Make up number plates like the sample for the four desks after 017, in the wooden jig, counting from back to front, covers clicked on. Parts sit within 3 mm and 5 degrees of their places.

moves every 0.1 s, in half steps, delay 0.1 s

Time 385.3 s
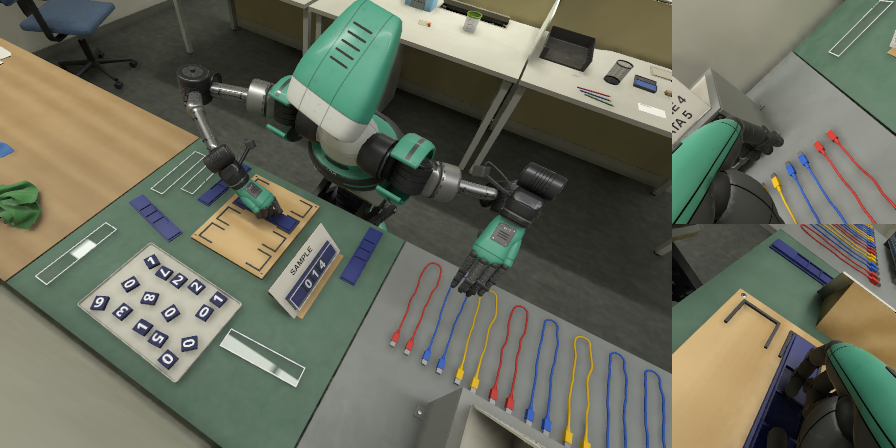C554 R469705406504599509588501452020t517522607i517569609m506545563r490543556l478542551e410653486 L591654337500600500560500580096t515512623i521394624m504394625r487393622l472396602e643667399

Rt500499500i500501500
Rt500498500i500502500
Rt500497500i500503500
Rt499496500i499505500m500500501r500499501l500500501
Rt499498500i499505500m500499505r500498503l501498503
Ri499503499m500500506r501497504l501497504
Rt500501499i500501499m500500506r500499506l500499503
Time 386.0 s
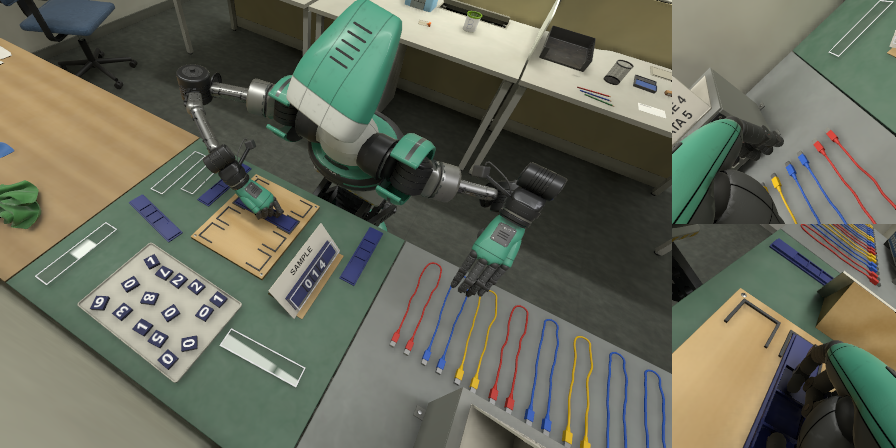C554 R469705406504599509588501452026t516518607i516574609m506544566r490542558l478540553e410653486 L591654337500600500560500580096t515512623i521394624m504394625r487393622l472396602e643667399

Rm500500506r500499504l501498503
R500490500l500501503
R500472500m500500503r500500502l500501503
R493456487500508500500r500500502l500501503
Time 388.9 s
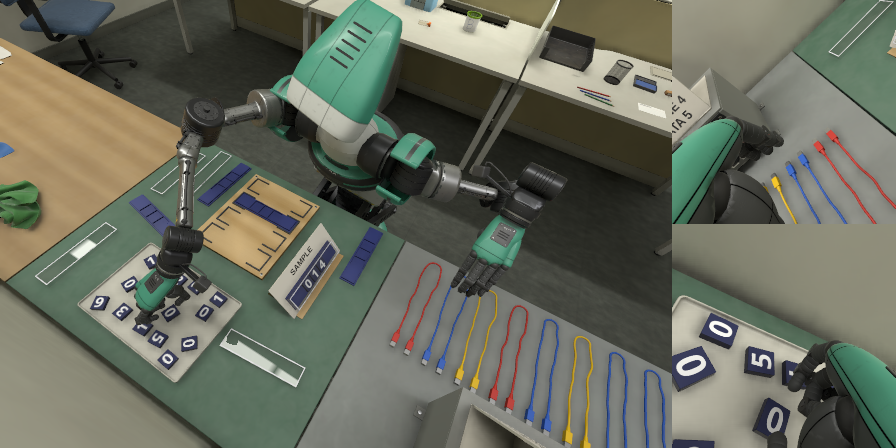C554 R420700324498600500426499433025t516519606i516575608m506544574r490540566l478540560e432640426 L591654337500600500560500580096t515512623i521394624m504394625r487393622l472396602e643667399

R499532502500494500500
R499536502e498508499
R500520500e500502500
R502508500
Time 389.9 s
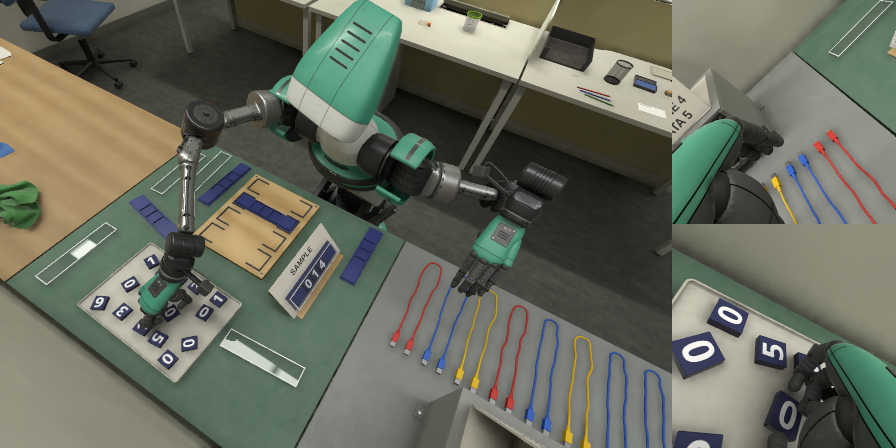C554 R420706324498600500428499431025t516519606i516574608m506544574r490540566l478540560e431642426 L591654337500600500560500580096t515512623i521394624m504394625r487393622l472396602e643667399

Ri500495500
Ri500495500
Ri500495500
Rt500499500i500499500
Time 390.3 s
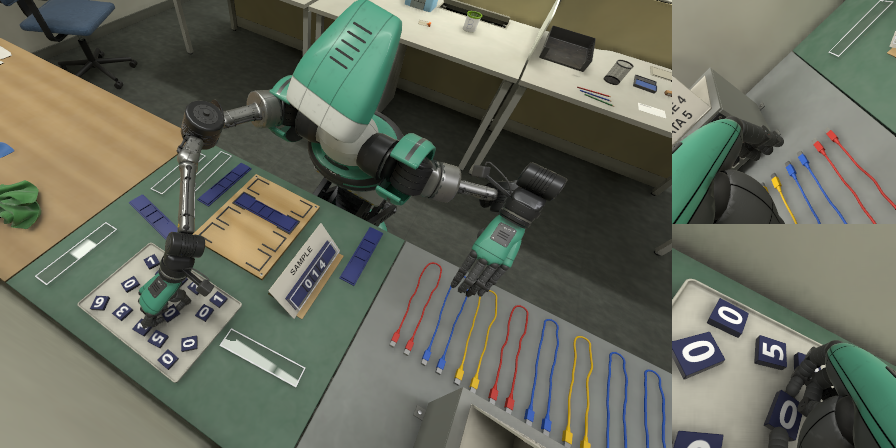C554 R420706324498600500428499431019t516523606i517568608m506544574r490540566l478540560e431642426 L591654337500600500560500580096t515512623i521394624m504394625r487393622l472396602e643667399

Rt500503499i500498498m500500498r500500499l501500499
Rt501506498i501495497m500500497r500500497l501500497
R500484500t501506498m500500497
R500456500t500507498i501492497m500500497r500500497
R500432500t500507498m500500497r500500497l501500498
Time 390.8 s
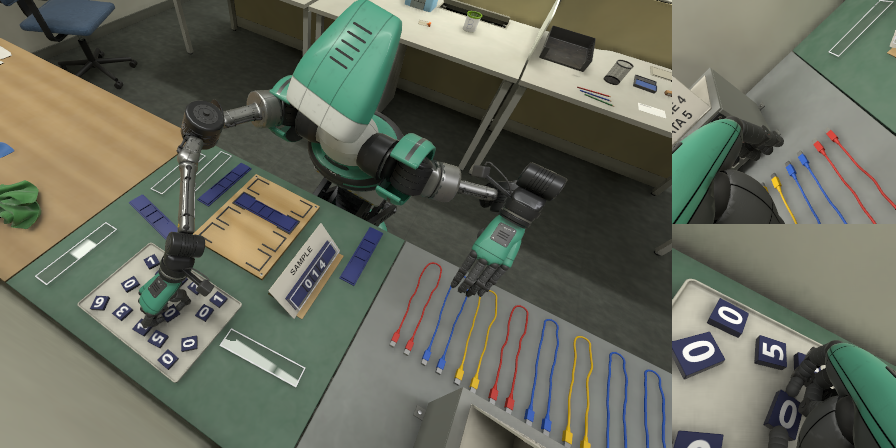C554 R420706324498600501428499431018t517524606i517568607m506544571r490540563l479540557e431642426 L591654337500600500560500580096t515512623i521394624m504394625r487393622l472396602e643667399

R500424502m500500497l501500498
R500442502m500500497r500500497l500500498
R500468500m500500497l500500498
Rm500500497r500501497l500500498
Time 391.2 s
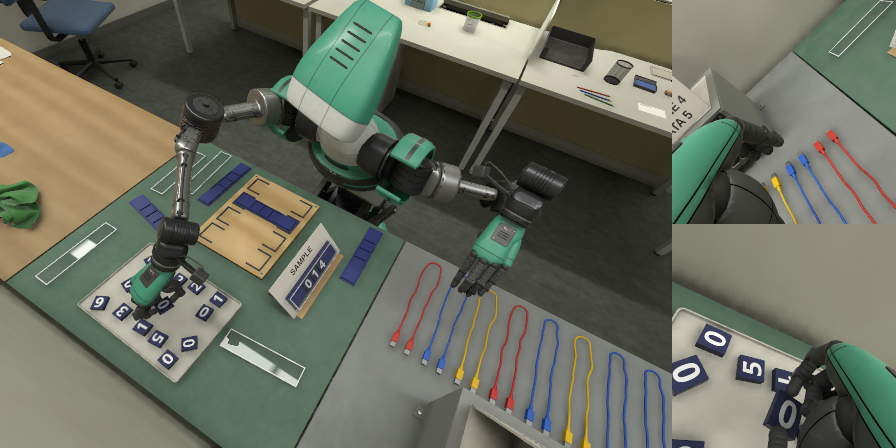C554 R420692324498600500428498431017t517524607i517568607m506544568r490540560l479540555e432638427 L591653337500600500560500580096t515512623i521394624m504394625r487393622l472396602e643667399

hold
Rm500500497r500501498l500501498
hold
B497495505
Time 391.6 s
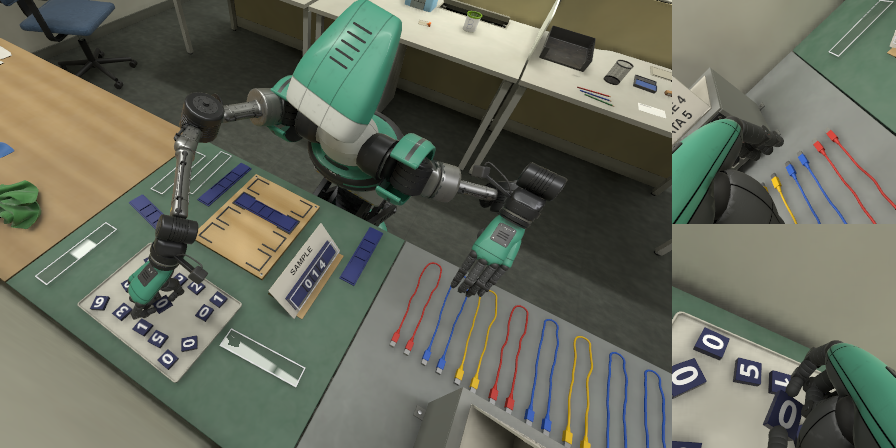C554 R420692324498600500428499431017t517524607i517568607m506544565r490541558l479540553e432638427 L591654337500600500560500580096t515512623i521394624m504394625r487393622l472396602e643667399

Ri501492498m500501499r499501499l500501499 B492487513
B486476522
R498494507500500500500 B481467530
Rr500502499 B477459539
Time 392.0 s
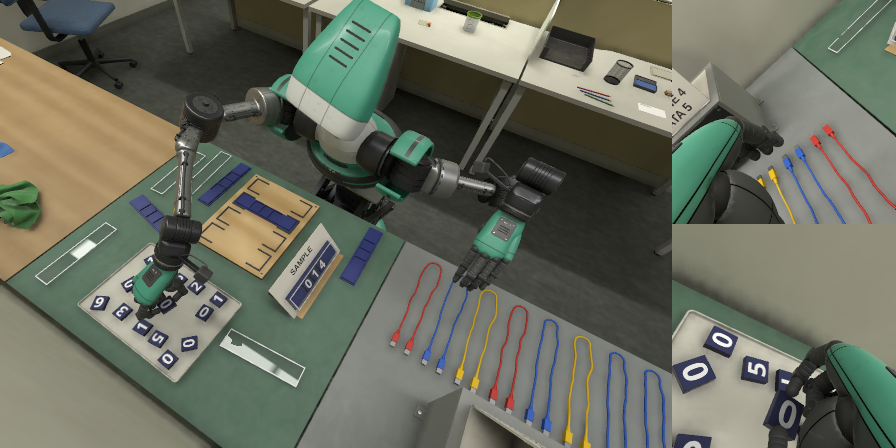C554 R423692325498600501430499429018t517524607i517568608m506545563r490542556l478541551e431638429 L593654343500600500557500582096t515512623i521394624m504394625r487393622l472396602e643667407

B474452545
B472447549
B470444552
B470444553
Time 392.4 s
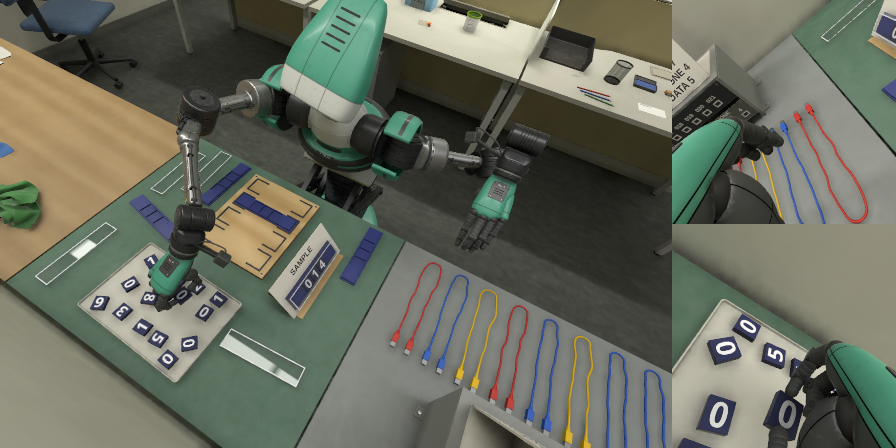C554 R431692331498600501439499421018t517524607i517568608m506545562r490543556l478542551e427638434 L598654369500600500547500588096t515512623i521394624m504394625r487393622l472396602e640667438

R500498502 B471446552
B473449548
B475455543
B478462536
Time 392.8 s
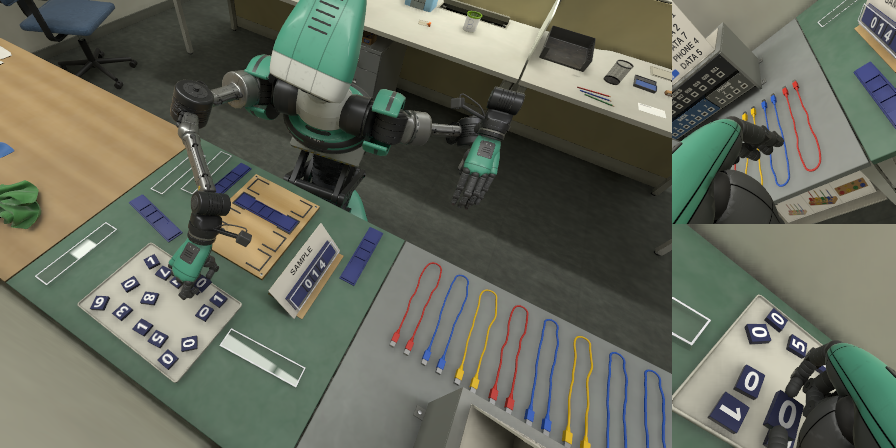C554 R440691339498600500451499413018t517524607i517568608m506545562r490543556l478542551e422637440 L600653400500600500534500594096t515512623i521394624m504394625r487393622l472396602e632667474

B483471528
B489480518
B495491509
hold
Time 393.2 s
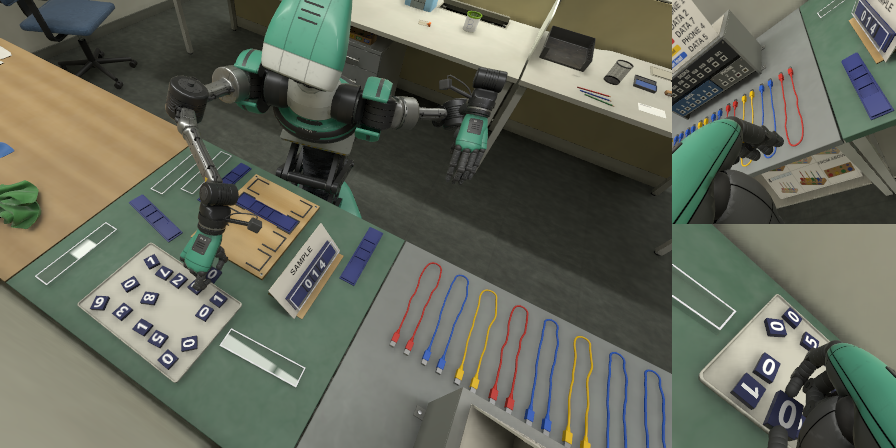C554 R445691344498600500458499409018t517524607i517568608m506545562r490543556l478542551e418637443 L599653419500600499526501597096t515512623i521394624m504394625r487393622l472396602e625667494

hold
hold
hold
hold
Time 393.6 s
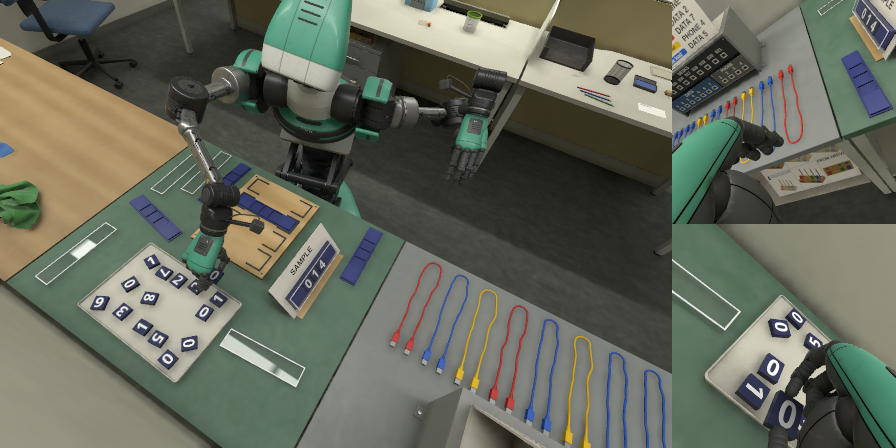C554 R446692343498600500459499409018t517524607i517568608m506545562r490543556l478542551e418637443 L600654419500600500525500597096t515512623i521394624m504394625r487393622l472396602e625667495

hold
hold
R506492525
R513484552499502502500
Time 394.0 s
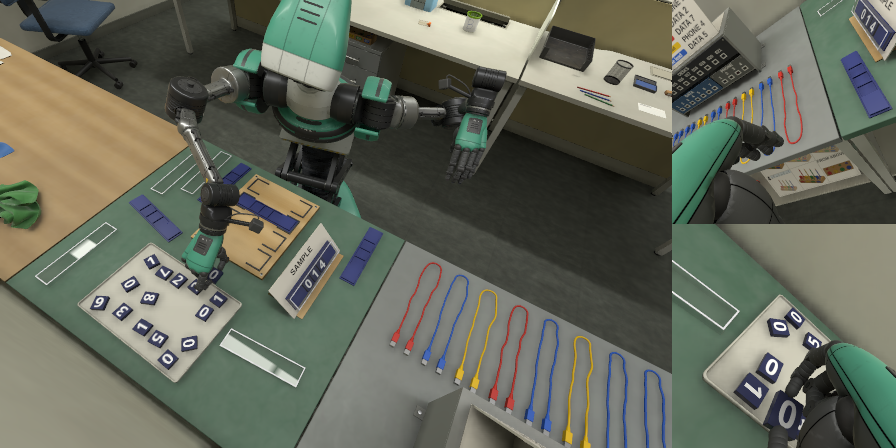C554 R445692344498600500459499409018t517524607i517568608m506545562r490543556l478542551e418637443 L599654419500600500526500597096t515512623i521394624m504394625r487393622l472396602e625667495

R521476583498502507500
R528478602498504509500e463452542
R531482618498504509500e463450548
R533486626498504509500e466456547
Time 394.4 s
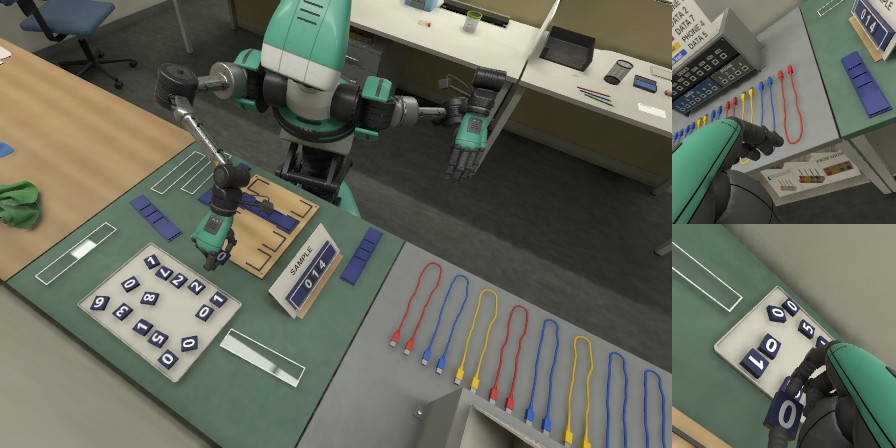C554 R449688358494600498457496410018t517524607i517568608m506545562r490543556l478542551e411631450 L599653419500600500526500597096t515512623i521394624m504394625r487393622l472396602e625667495

R532494628500504508500e475464541
R532504628500506508500e482470535
R531520626500506508500e490474527
R532532622500504508500
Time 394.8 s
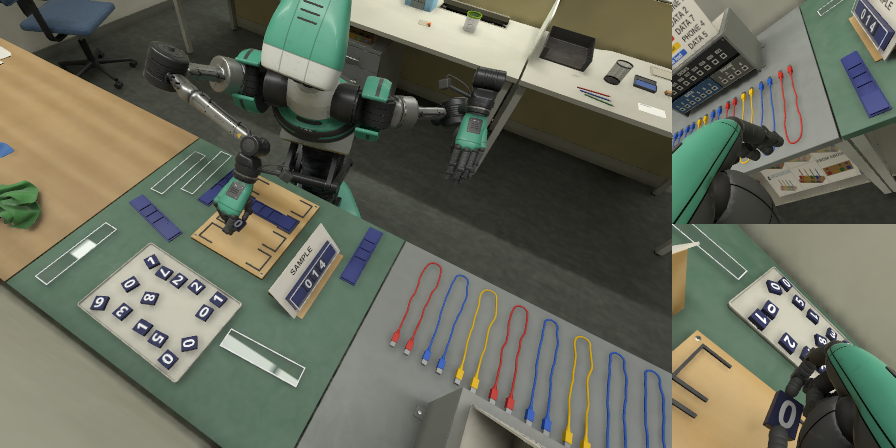C554 R455687382489599496455491411018t517524607i517568608m506545562r490543556l478542551e405623459 L599654419500600500526500597096t515512623i521394624m504394625r487393622l472396602e625667495

R528542606500504506500
R522550587500504506500
R515548560
R509536537e514502488
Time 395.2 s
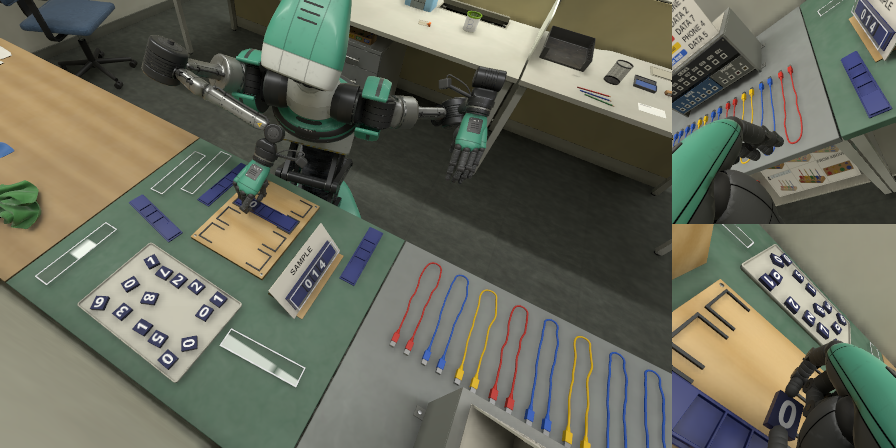C554 R461695404485599494453488413018t517524607i517568608m506545562r490543556l478542551e405621460 L599653419500600500526500597096t515512623i521394624m504394625r487393622l472396602e625667495

R504520517
hold
hold
hold
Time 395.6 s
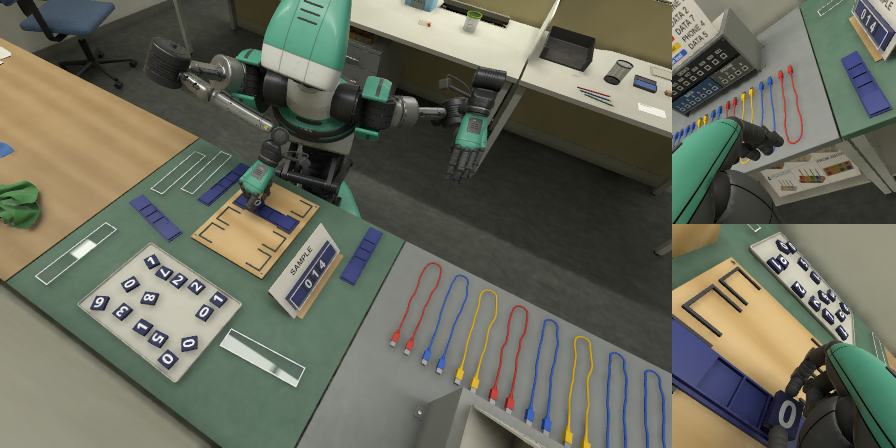C554 R462700409484599495453488413018t517524607i517568608m506545562r490543556l478542551e407621458 L599653419500600500526500597096t515512623i521394624m504394625r487393622l472396602e625667495

R496500501500500498500
R495500503499498496500
R495504503
R496506501
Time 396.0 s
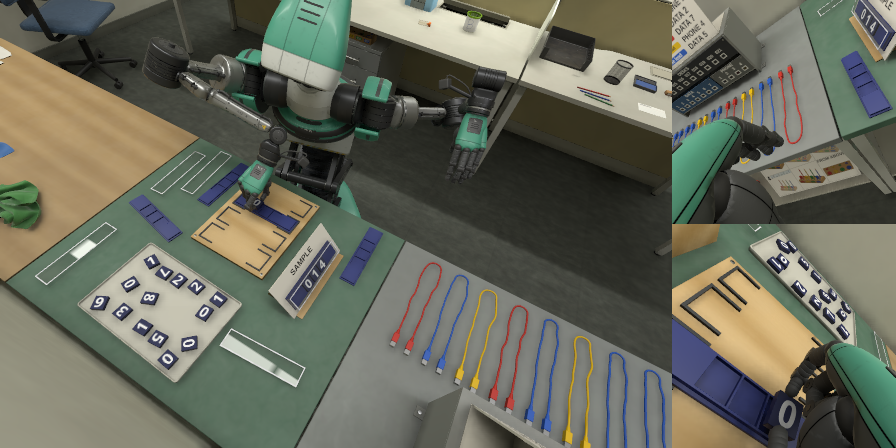C554 R461700409486599494453488413018t517524607i517568608m506545562r490543556l478542551e406622459 L599654419500600500526500597096t515512623i521394624m504394625r487393622l472396602e625667495

R498510500
R500508502
R505506503
R507504502499500496500
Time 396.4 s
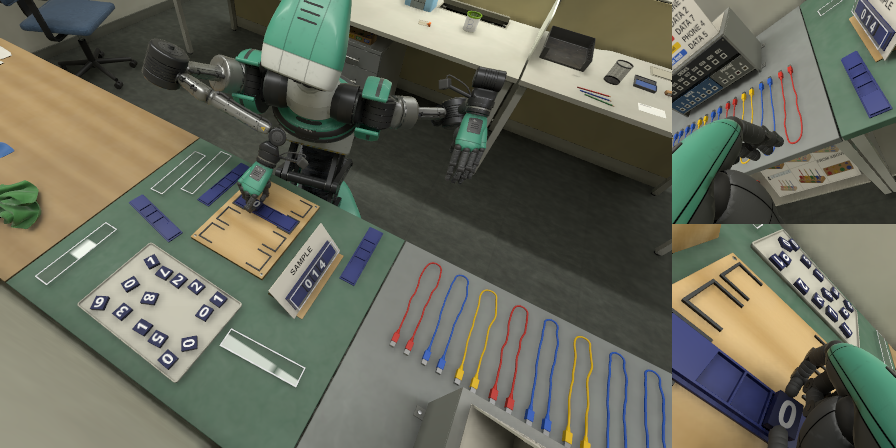C554 R461702409486599494453488412018t517524607i517568608m506545562r490543556l478542551e405623459 L599654419500600500526500597096t515512623i521394624m504394625r487393622l472396602e625667495

R502506500504500483500
R495508497507500471500
R493506498506500476500
hold
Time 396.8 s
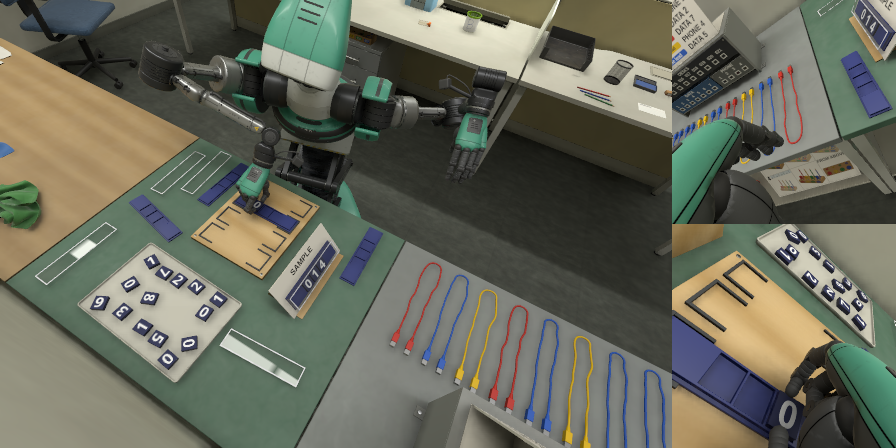C554 R462703409498600497452497412018t517524607i517568608m506545562r490543556l478542551e401625461 L599653419500600500526500597096t515512623i521394624m504394625r487393622l472396602e625667495

hold
hold
Rt499505498i501494497
Rt500502499i501498499
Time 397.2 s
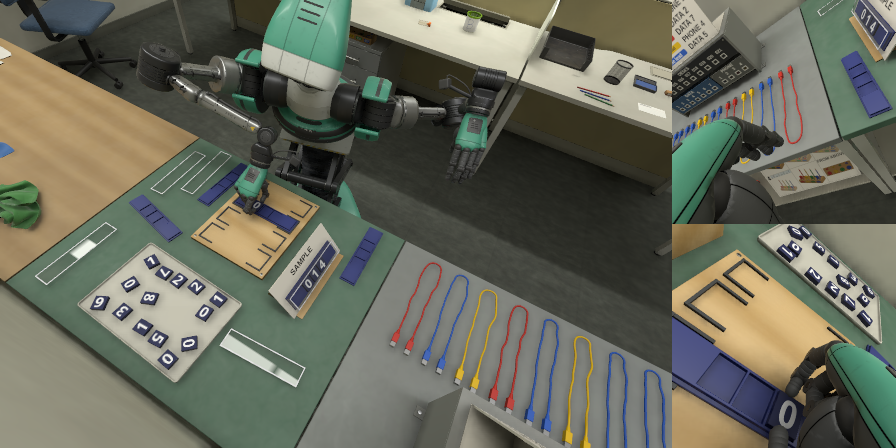C554 R462703409501600498452498412018t517524607i517568608m506545562r490543556l478542551e398627463 L599654419500600500526500597096t515512623i521394624m504394625r487393622l472396602e625667495

Rt500499500i500501500
Rt500498500i500501500
Rt500497500i500502500
Rt500497500i500503500
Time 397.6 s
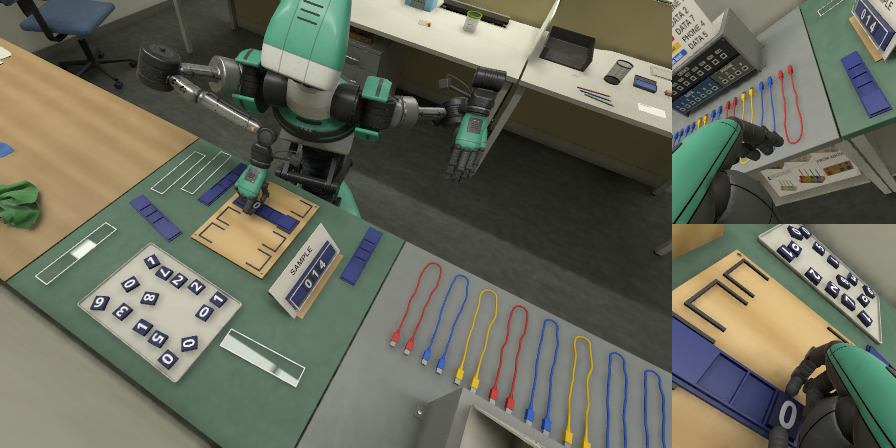C554 R462703409500600498452498412019t517523607i517570608m506545562r490543556l478542551e398627462 L599654419500600500526500597096t515512623i521394624m504394625r487393622l472396602e625667495

Rt499495500i499506500m500499502r500499501l500499501
Rt499497500m500499506r500499502l501498503
Ri499503499m500498507r500498506l501498505
Rm500499507r500499504
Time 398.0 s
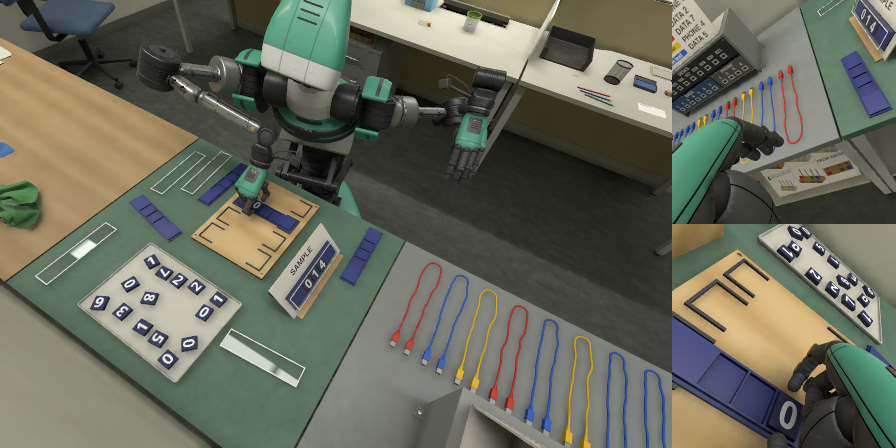C554 R462703409500600498452498412026t516518607i516575608m506544566r490542557l478540553e398627462 L599654419500600500526500597096t515512623i521394624m504394625r487393622l472396602e625667495

R500496500m500500506r500499507
R500480500r500499505l500500502
R497464495500498500500r500499503e496486516
R482460469500494500500m500500501r500500502l500500502e487488522
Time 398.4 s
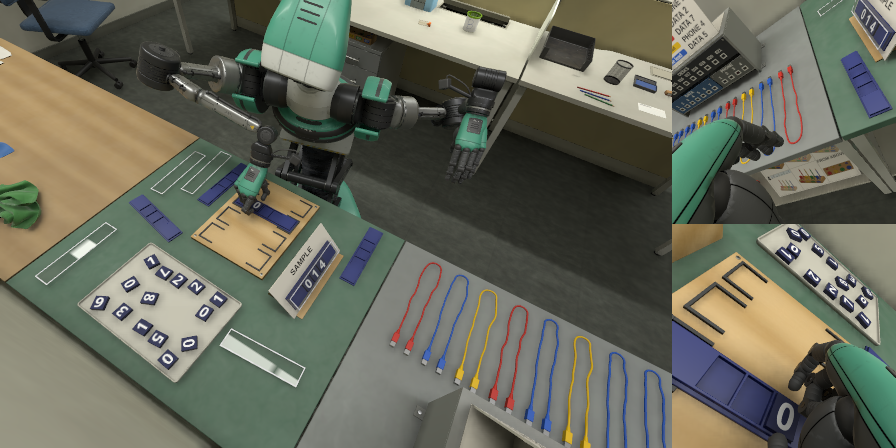C554 R462701409500600498452498412026t516518606i516576608m506543573r490540565l478539557e398626463 L599654419500600500526500597096t515512623i521394624m504394625r487393622l472396602e625667495

R462468439500488500500r500500501e479500524
R445476411500482500500l501500502e472514521
R433482397498478500500e475524515
R427486390498474500500e479526507
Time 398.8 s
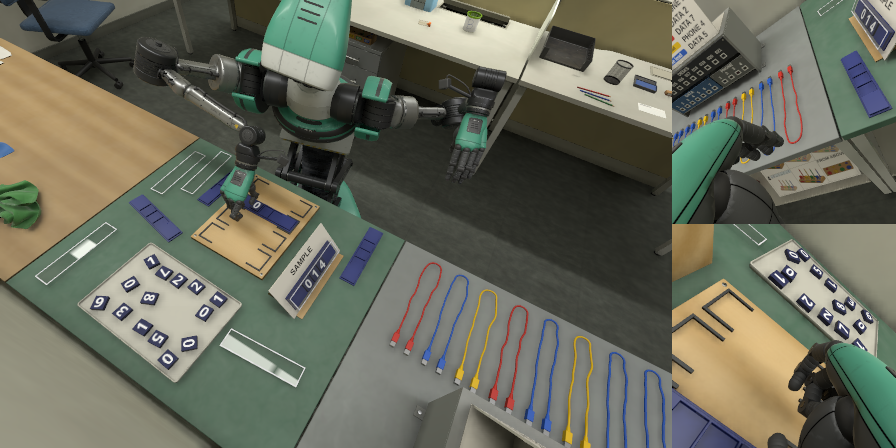C554 R454695396500600499461499408026t516518606i516576608m506543574r490540566l479539559e395626467 L599654419500600500526500597096t515512623i521394624m504394625r487393622l472396602e625667495

R423488391498472500500e484526502
R420490392498470500500e488530495
R414494396498468500500e491534490
R409494401498464500500e495534487
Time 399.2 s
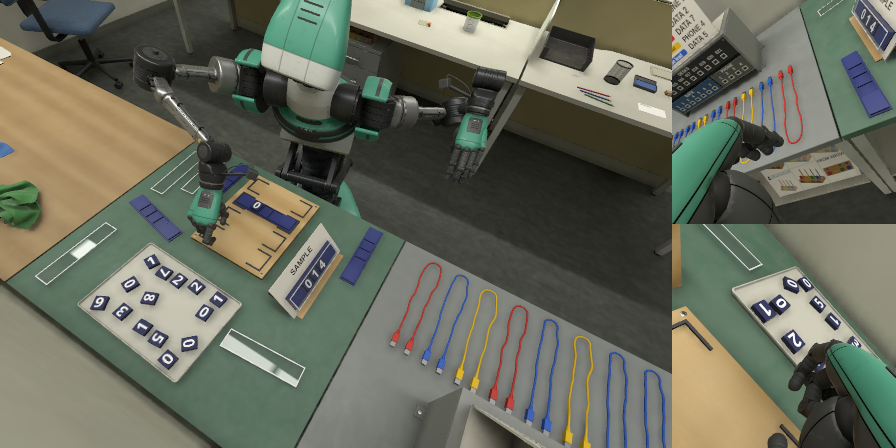C554 R439693374500600499480499402026t516518606i516576608m506543574r490540566l479539559e392631467 L599654419500600500526500597096t515512623i521394624m504394625r487393622l472396602e625667495

R403496409498458500500e498536482
R395498425496452501500
R388502446496446501500
R382506488498438500500
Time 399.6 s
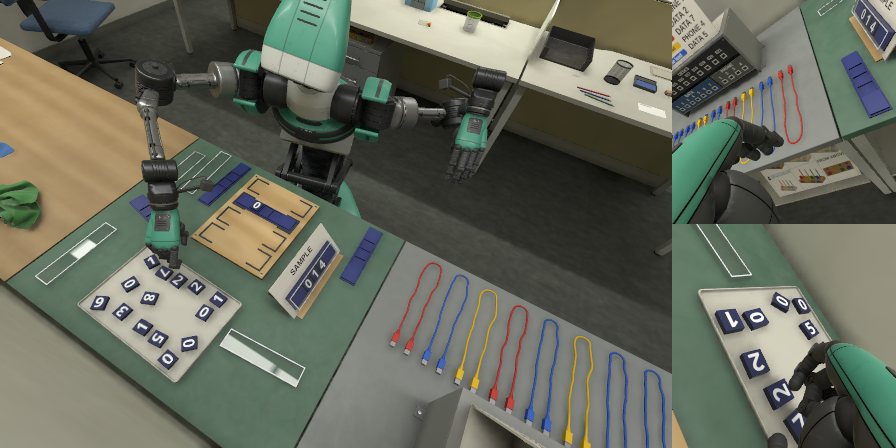C554 R419693358499600500510500400026t516518606i516576608m506543574r490540566l479539559e392639463 L599654419500600500526500597096t515512623i521394624m504394625r487393622l472396602e625667495

R385512533498434500500
R403514576498436500500e458540554
R427516603499444502500e452524572
R447518618500452502500e452516588
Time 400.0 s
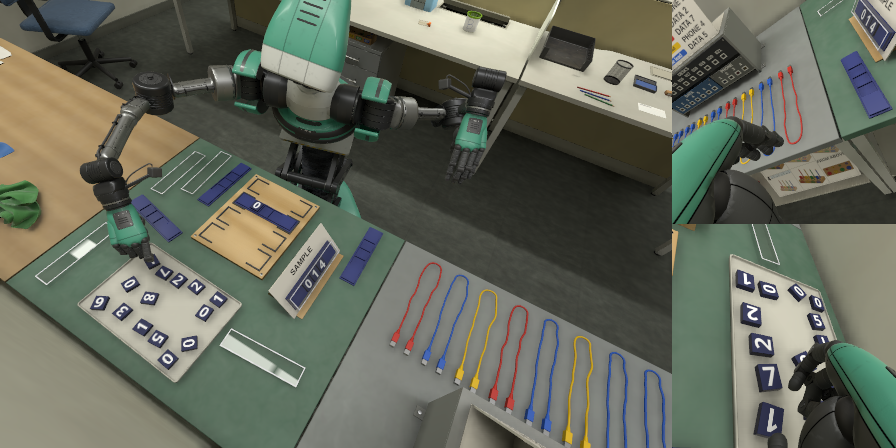C554 R398695365500600500550500414026t516518606i516576608m506543574r490540566l479539559e386650467 L599653419500600500526500597096t515512623i521394624m504394625r487393622l472396602e625667495

R461522623500460502500
R471524616502466501500
R479526604502474501500
R488522577502480501500
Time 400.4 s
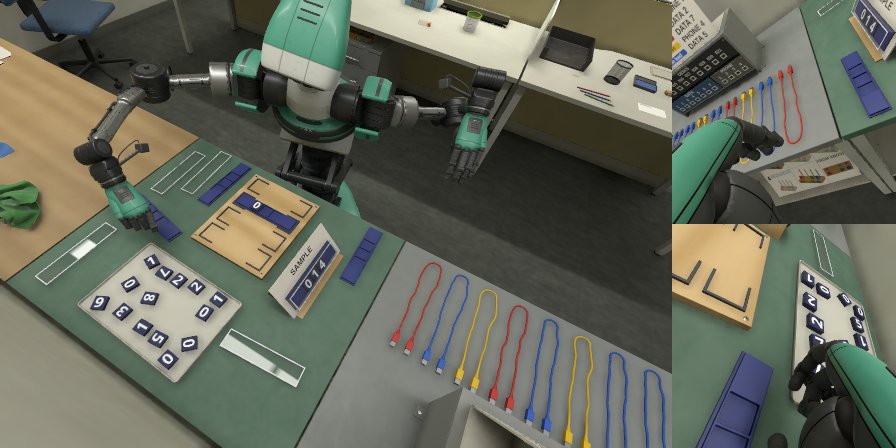C554 R390700389498600499571501430026t516518606i516576608m506543574r490540566l479539559e377653485 L599654419500600500526500597096t515512623i521394624m504394625r487393622l472396602e625667495

R495518553502488500500
R500510527504492499500
hold
hold
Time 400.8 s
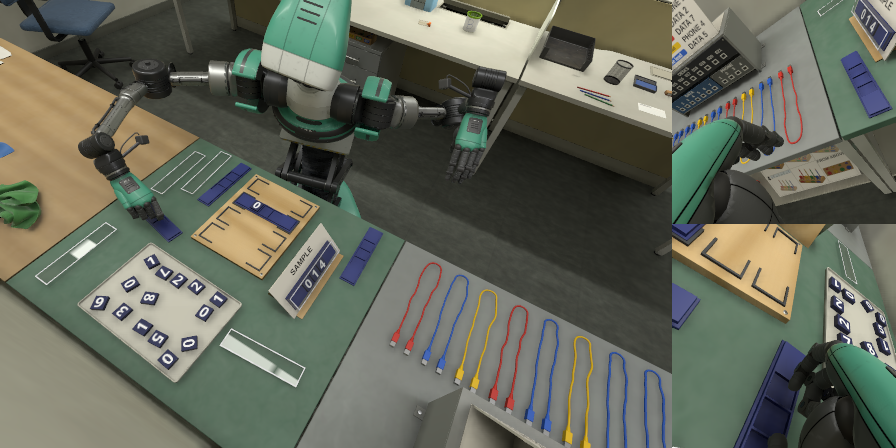C554 R389702398499600500576501435026t516518606i516576608m506543574r490540566l479539559e375656494 L599653419500600500526500597096t515512623i521394624m504394625r487393622l472396602e625667495

hold
R500514502500502500500
R500528502
R500532502
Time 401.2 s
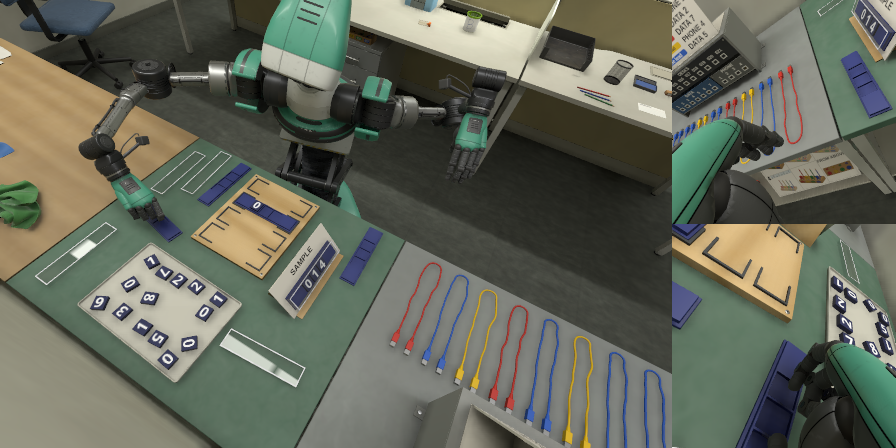C554 R389704398499600501576502435026t516518606i516576608m506543574r490540566l479539559e375656494 L599654419500600500526500597096t515512623i521394624m504394625r487393622l472396602e625667495

R500522500
hold
hold
hold
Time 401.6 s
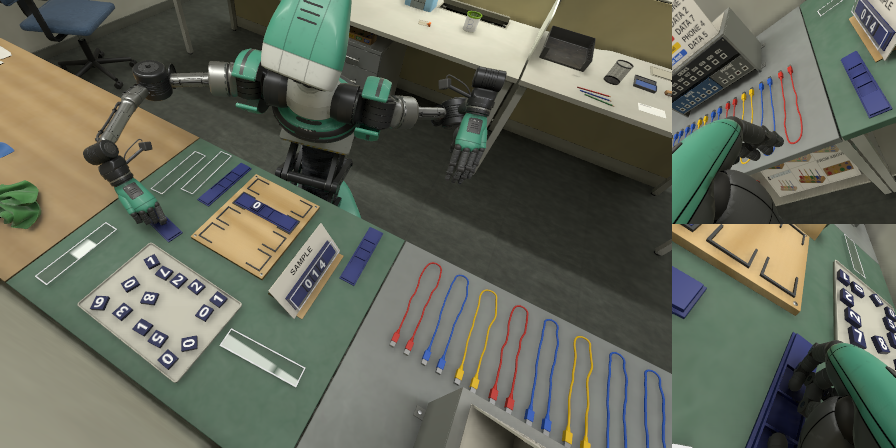C554 R389708398499600501576502435026t516518606i516576608m506543574r490540566l479539559e375657494 L599653419500600500526500597096t515512623i521394624m504394625r487393622l472396602e625667495

Rt501503500i500497500
Rt501505500i501495500
hold
Ri501495500
Ri500495500
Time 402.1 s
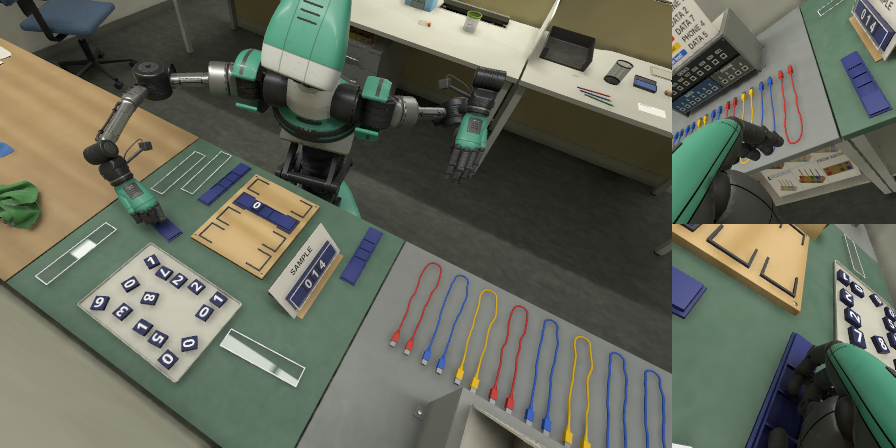C554 R389708398499600501576502435020t517523607i517571608m506543574r490540566l479539559e375657494 L599654419500600500526500597096t515512623i521394624m504394625r487393622l472396602e625667495

Ri500495500
Rt500500499i500498499
Rt500504498i501495498m500500498r500500497l500500498
Rt500508497i501492496m500500497
Rm500500497r500500497l501500497
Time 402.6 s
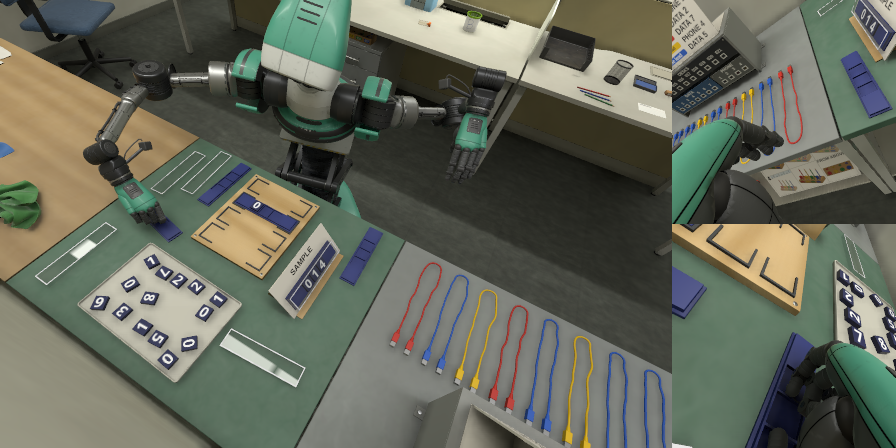C554 R389708398499600501576502435019t517522607i517569608m506543573r490540565l479539558e375657494 L599654419500600500526500597096t515512623i521394624m504394625r487393622l472396602e625667495

R500496502t501510497i502489496m500500497r500500497
R500480502m500500497r500500497l501501498
R505458503m500500497r500500497l500500498
R531444507500498500500t500510496m500500497r500500497l500500498e500480508
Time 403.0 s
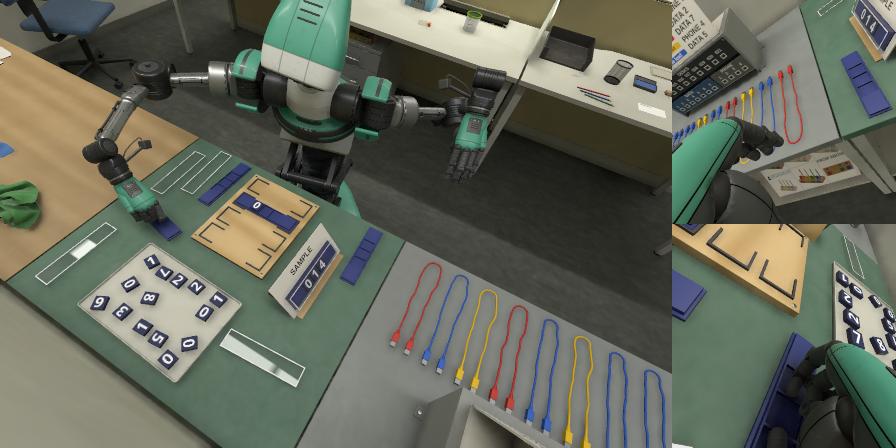C554 R389706398499600501576502435019t517522607i517569608m506543569r490540561l479540555e374657495 L599654419500600500526500597096t515512623i521394624m504394625r487393622l472396602e625667495

R562442516500496500500
R597452525500494500500m500500497r500501497l500501498
R619464532502492500500
R634476535502492500500
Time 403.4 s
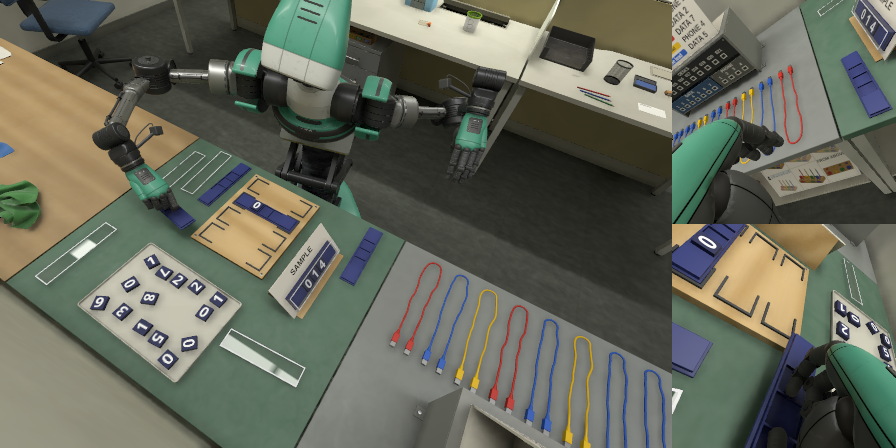C554 R403696402498600501578502437018t517523607i517569608m506543566r490541558l479540553e374654497 L599654419500600500526500597096t515512623i521394624m504394625r487393622l472396602e625666495

R637484536501492498500m500501498r499501499l500501498
R639492536501492498500e501488489
R639496536501492498500e506486474
R639500536503492497500m500501499r500501499e508482465
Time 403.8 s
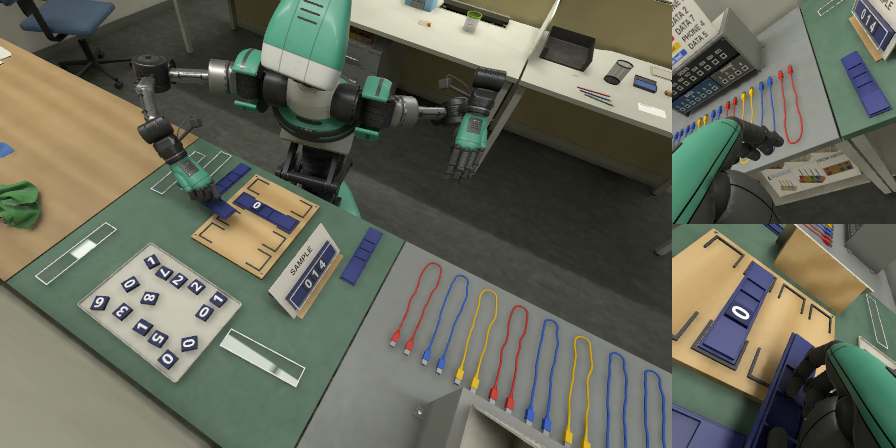C554 R430693409499600501581502441019t517523607i517569608m506544563r490542557l478541551e374652497 L599654419500600500526500597096t515512623i521394624m504394625r487393622l472396602e625666495

R637506536503490497500e511484454
R637510536501490498500e517484442
R634518535501492498500e522486433
R623522531501494498500e526486432
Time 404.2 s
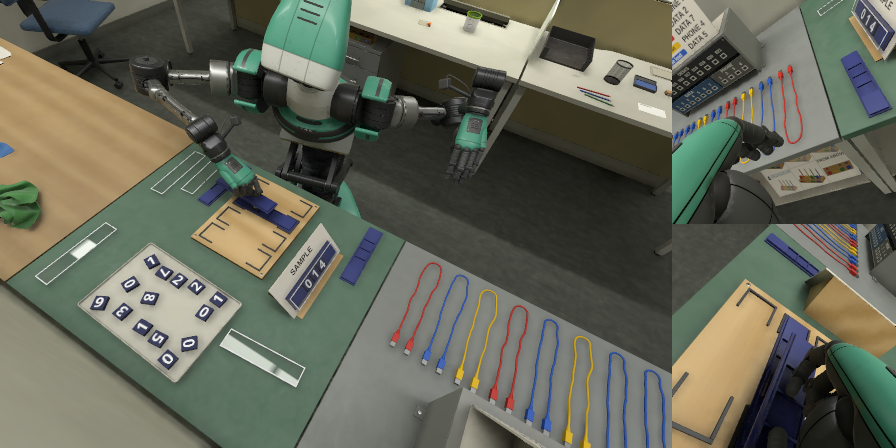C554 R458695416499600503585502447019t517523607i517569608m506545563r490542556l478541551e377649487 L599654419500600500526500597096t515512623i521394624m504394625r487393622l472396602e625667495

R604524528500494498500e530484437
R575526520500496498500
R548522511500498498500
R522514505
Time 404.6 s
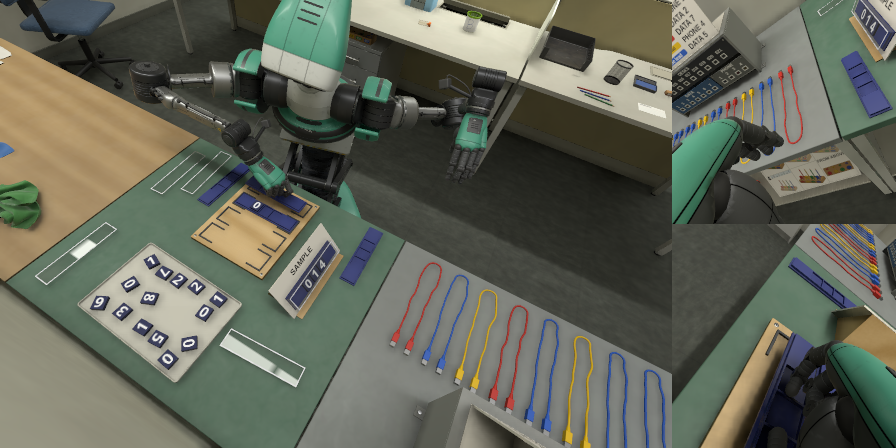C554 R477700421500600503586502449019t517523607i517569608m506545563r490542556l478541551e382646475 L599654419500600500526500597096t515512623i521394624m504394625r487393622l472396602e625667495

R507504502
hold
hold
R498504499488498509500
R496510499478496518500
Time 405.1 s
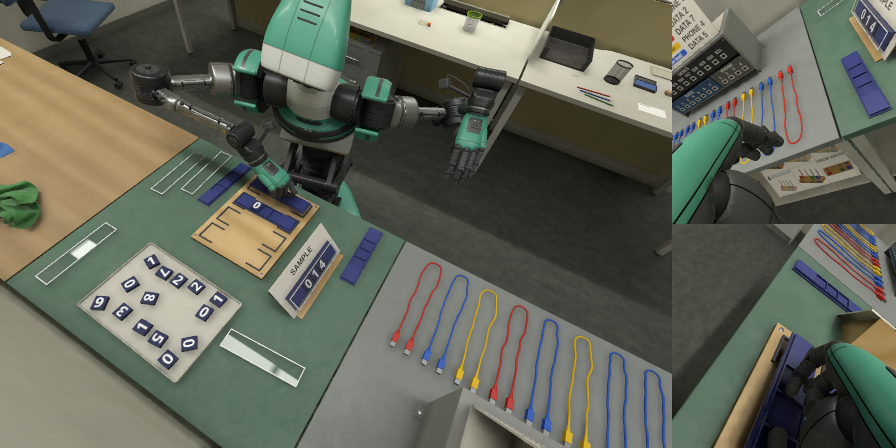C554 R478701421500600503586501450019t517523607i517569608m506545563r490542556l478541551e383646473 L599653419500600500526500597096t515512623i521394624m504394625r487393622l472396602e625667495

R498512500482498517500
R500510500492500508500
R502508500
R504504501498500499500
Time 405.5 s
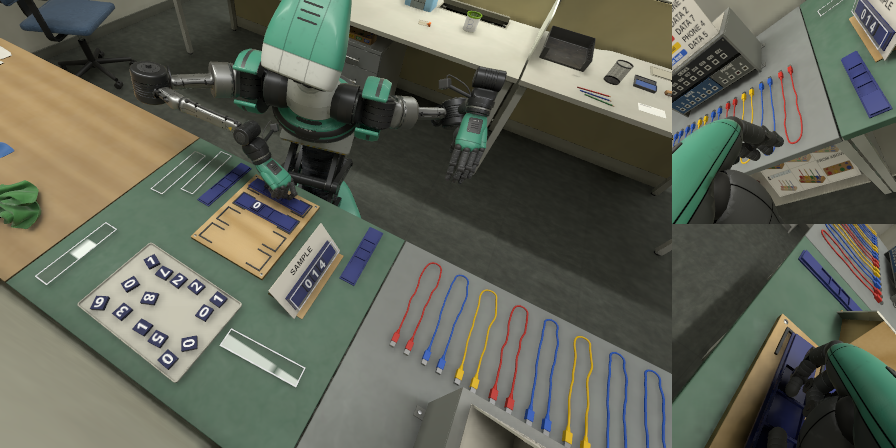C554 R478703421491599492587504451019t517523607i517569608m506545563r490542556l478541551e384645472 L599654419500600500526500597096t515512623i521394624m504394625r487393622l472396602e625667495

R505502505497500497500
R504504507499500494500
R501504504510500491500
R500504498517500487500
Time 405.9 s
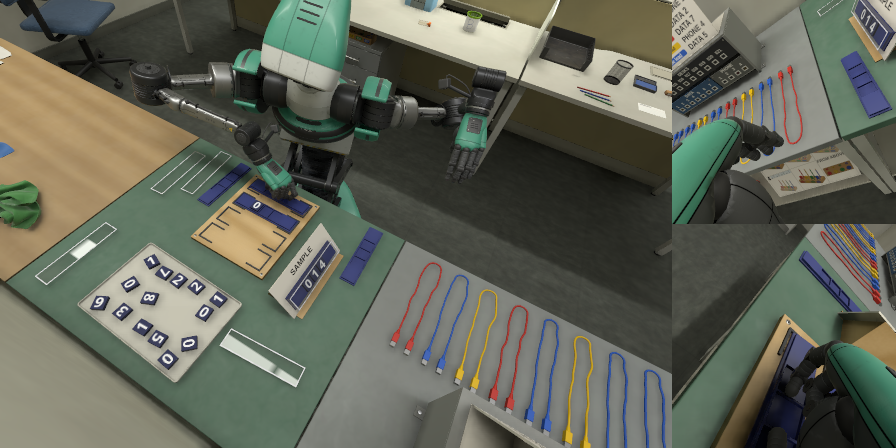C554 R478704421493599491587502450019t517523607i517569608m506545563r490542556l478541551e384646472 L599653419500600500526500597096t515512623i521394624m504394625r487393622l472396602e625667495

R499504496516500490500
R500502498
hold
hold
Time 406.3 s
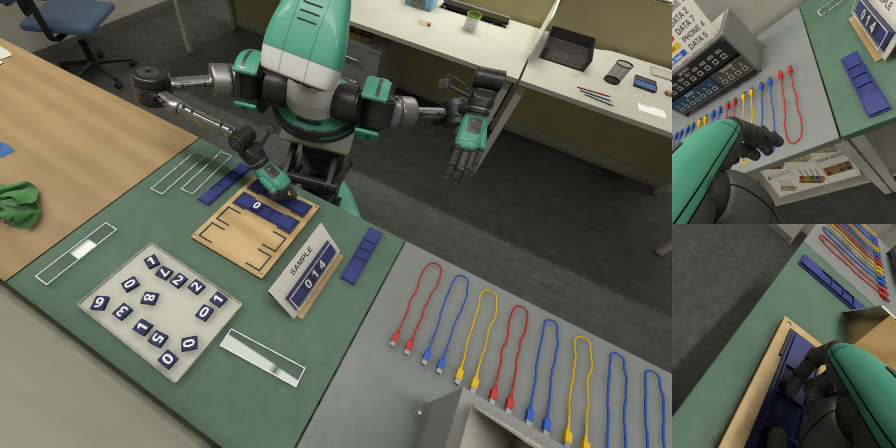C554 R478705422499600500587501451019t517523607i517569608m506545563r490542556l478541551e383648472 L599653419500600500526500597096t515512623i521394624m504394625r487393622l472396602e625667495

Rt500505498i501494498
Rt500501500i500499500
Rt500499500i500501500
Rt500498500i500502500
Rt500497500i500503500
Rt499496500i499506500m500499502r500499501l500499501
Rt499498499m500499505r500497503l501498503
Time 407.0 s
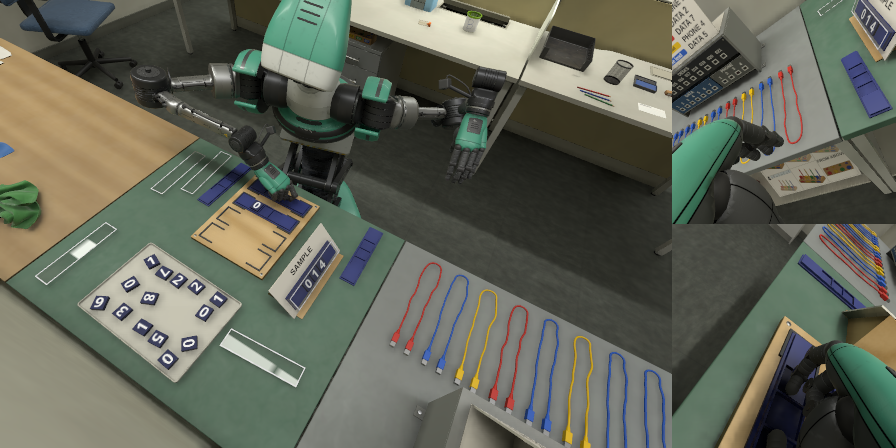C554 R478705421499600500587501451023t517520607i517571608m506545563r490542556l478541551e383648472 L599654419500600500526500597096t515512623i521394624m504394625r487393622l472396602e625667495

Ri499503499m500500506r500499506l500498505
Rm500500506r500499505
Rm500500506l500500502
R498490500m500499505r500500502l500501503
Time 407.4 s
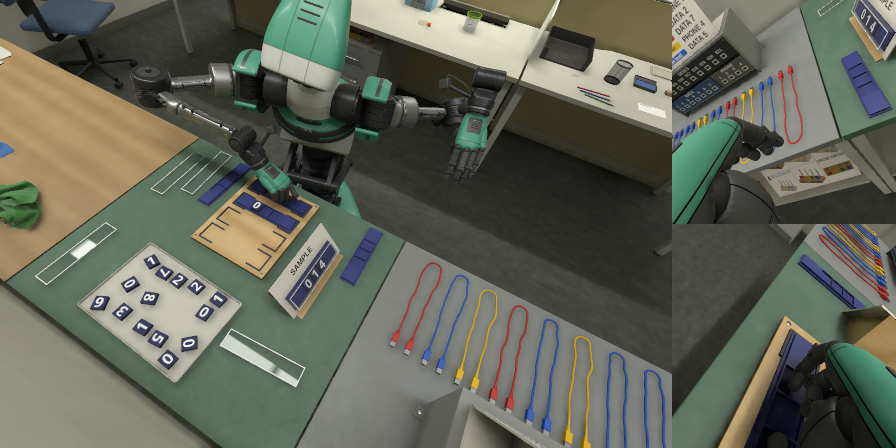C554 R478705421499600500587501451026t516519606i516575608m506544570r490540562l478539556e383648472 L599654419500600500526500597096t515512623i521394624m504394625r487393622l472396602e625667495

R498470500r500500502e503484503
R485454491500510500500r500500502e499478513
R464450472500526502500m500500501r500500502l501500501e493476522
R436458450500544502500r500500502e487482532
